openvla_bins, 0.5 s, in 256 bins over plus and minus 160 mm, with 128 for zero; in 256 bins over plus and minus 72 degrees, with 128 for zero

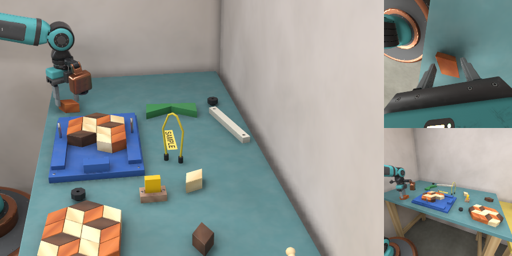R -428 -96 1825, 0 90 44, 76 -28 58, 60. Base. Camera 757, 0 -90 -44

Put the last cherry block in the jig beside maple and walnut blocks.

128 129 128 128 128 128 69 128 128 128
